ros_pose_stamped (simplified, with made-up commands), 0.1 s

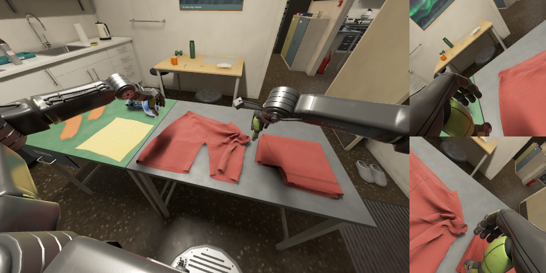R 547 -64 965, 1 1 -100, 100 0 1, 46, tips 15 16 124, 21 77 125, 4 77 125, -12 77 122, -28 80 109. L 594 380 973, 22 -1 -98, -98 0 -22, 46, tips 15 -16 124, 21 -77 125, 4 -77 125, -13 -77 122, -28 -79 109. Base. Head 15 44. Camera 103 23 1333, 70 19 -69, 26 -97 0
right_pose: {position: {x: 0.5474, y: -0.0644, z: 0.9646}, orientation: {x: 0.706, y: 0.708, z: 0.007, w: 0.002}}
right_gripper: {position: 0.0462}
right_thumb: {thumb_x: 0.0153, thumb_y: 0.0161, thumb_z: 0.1239}
right_index: {index_x: 0.0210, index_y: 0.0773, index_z: 0.1253}
right_middle: {middle_x: 0.0042, middle_y: 0.0772, middle_z: 0.1251}
right_ring: {ring_x: -0.0124, ring_y: 0.0767, ring_z: 0.1220}
right_little: {little_x: -0.0275, little_y: 0.0796, little_z: 0.1091}
left_pose: {position: {x: 0.5941, y: 0.3805, z: 0.9734}, orientation: {x: -0.704, y: 0.702, z: -0.080, w: 0.074}}
left_gripper: {position: 0.0456}
left_thumb: {thumb_x: 0.0151, thumb_y: -0.0163, thumb_z: 0.1243}
left_index: {index_x: 0.0210, index_y: -0.0771, index_z: 0.1254}
left_middle: {middle_x: 0.0041, middle_y: -0.0768, middle_z: 0.1251}
left_ring: {ring_x: -0.0125, ring_y: -0.0773, ring_z: 0.1220}
left_little: {little_x: -0.0276, little_y: -0.0791, little_z: 0.1091}
base: {forward: 0.0000, left: 0.0000, turn_left: 0.000}
head: {pan: 0.262, tilt: 0.763}

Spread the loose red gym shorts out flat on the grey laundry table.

right_pose: {position: {x: 0.5233, y: -0.0617, z: 0.9648}, orientation: {x: 0.705, y: 0.709, z: 0.004, w: 0.001}}
right_gripper: {position: 0.0461}
right_thumb: {thumb_x: 0.0154, thumb_y: 0.0161, thumb_z: 0.1239}
right_index: {index_x: 0.0205, index_y: 0.0771, index_z: 0.1254}
right_middle: {middle_x: 0.0044, middle_y: 0.0777, middle_z: 0.1252}
right_ring: {ring_x: -0.0125, ring_y: 0.0769, ring_z: 0.1220}
right_little: {little_x: -0.0275, little_y: 0.0798, little_z: 0.1091}
left_pose: {position: {x: 0.5507, y: 0.3936, z: 0.9732}, orientation: {x: -0.706, y: 0.704, z: -0.059, w: 0.053}}
left_gripper: {position: 0.0455}
left_thumb: {thumb_x: 0.0146, thumb_y: -0.0158, thumb_z: 0.1249}
left_index: {index_x: 0.0211, index_y: -0.0778, index_z: 0.1253}
left_middle: {middle_x: 0.0041, middle_y: -0.0767, middle_z: 0.1251}
left_little: {little_x: -0.0279, little_y: -0.0786, little_z: 0.1095}
